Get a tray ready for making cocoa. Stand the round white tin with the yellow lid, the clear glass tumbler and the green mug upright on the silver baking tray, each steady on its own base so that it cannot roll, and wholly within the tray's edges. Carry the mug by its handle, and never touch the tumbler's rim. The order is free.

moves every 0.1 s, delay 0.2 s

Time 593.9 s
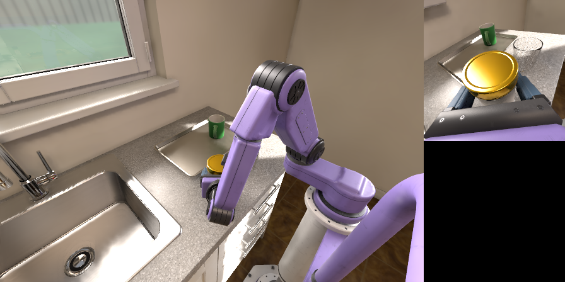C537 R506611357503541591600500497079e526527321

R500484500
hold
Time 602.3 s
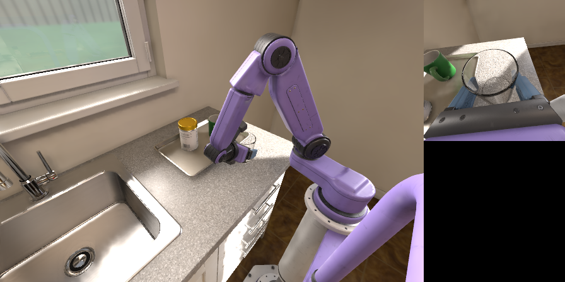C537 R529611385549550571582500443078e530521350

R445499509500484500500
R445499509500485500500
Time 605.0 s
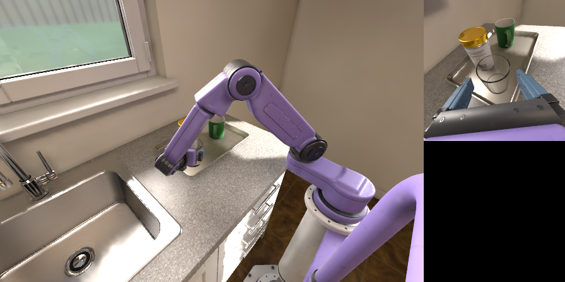C537 R479610382514551585599500483094e515532343

R500473495
R500485498
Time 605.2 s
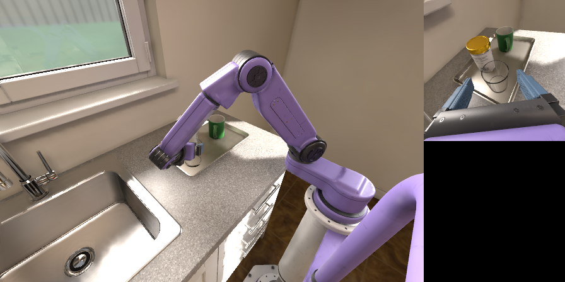C537 R479601379514551585599500483094e519528342

hold
hold
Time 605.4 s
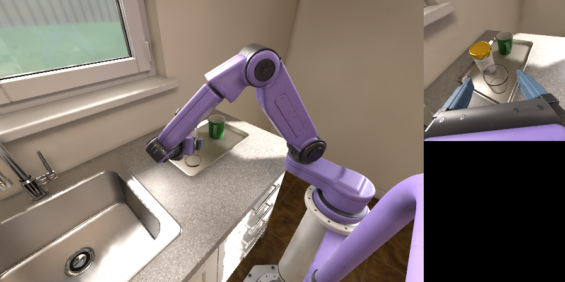C537 R479596378514551585599500483094e522525342

hold
hold
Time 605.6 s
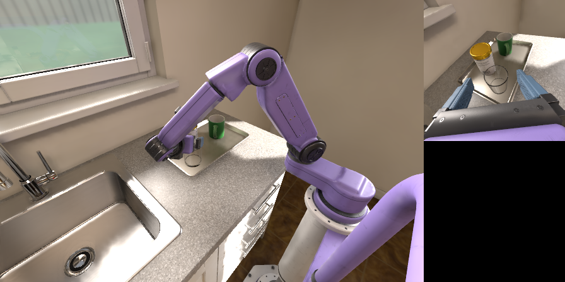C537 R479595378515551585599500483094e522524342

hold
hold
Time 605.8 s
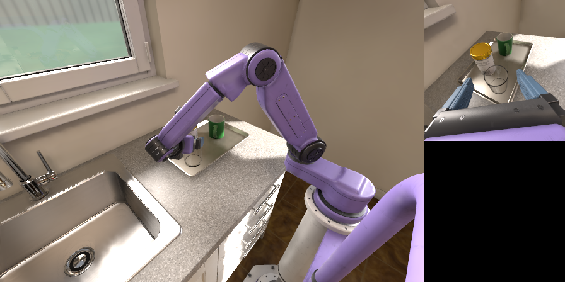C537 R479595378515550585599500483094e522524342

hold
hold
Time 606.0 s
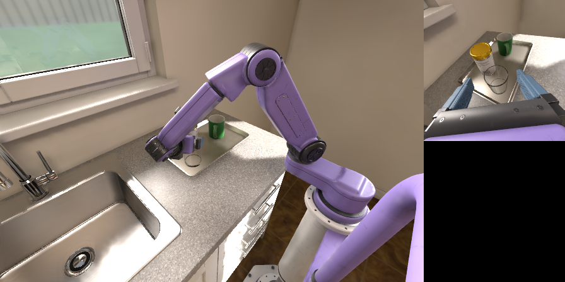C537 R479595378515550585599500483094e522524342

hold
hold
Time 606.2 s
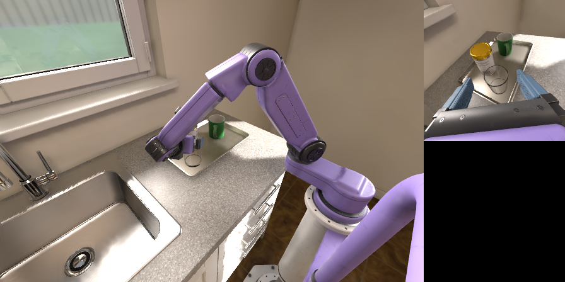C537 R479595378515550585599500483094e522524342

done
